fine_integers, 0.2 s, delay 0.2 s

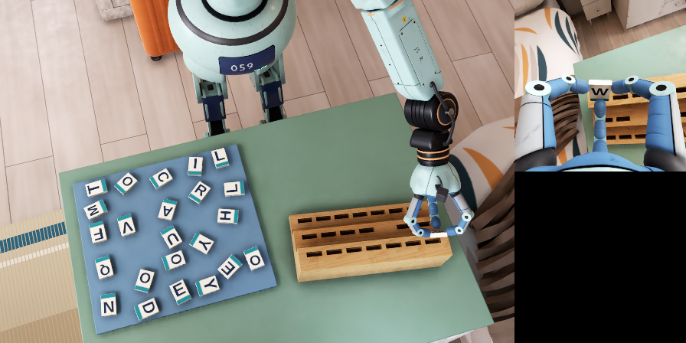R 675 242 164, 75 -6 -66, -52 -67 -53, 29, tips 0 -26 133, 21 13 133, -15 8 130. Base. Camera 939 -200 1291, -39 10 -91, 26 97 0
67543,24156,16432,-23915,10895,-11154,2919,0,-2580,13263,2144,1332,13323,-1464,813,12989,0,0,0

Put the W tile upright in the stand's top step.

67840,24741,14471,-24191,10591,-11058,1445,0,-2202,13043,1616,680,12954,-1509,887,12972,-3,7,1
